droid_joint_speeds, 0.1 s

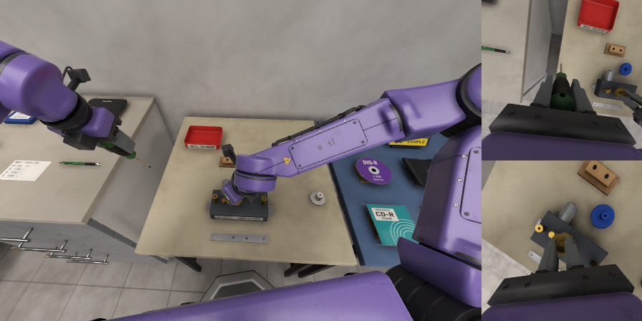R joints 128 31 62 134 72 64 50, 372 -27 100, 29 20 -94, 56 -83 0, 18. L joints 153 60 51 119 83 94 11, 460 235 254, 30 -7 -95, -20 -98 0, 35. Torso joints 666. Base. Head -8 52. Camera 125 -11 575, 61 -9 -79, -15 -99 0

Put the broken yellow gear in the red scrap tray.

[0.06, -0.02, 0.14, -0.41, 0.37, 0.16, -0.54, 1.00, -0.01, 0.00, 0.00, -0.01, 0.00, 0.00, 0.00, 0.73, 0.000, 0.000, 0.000, 0.00, 0.00, 0.00]
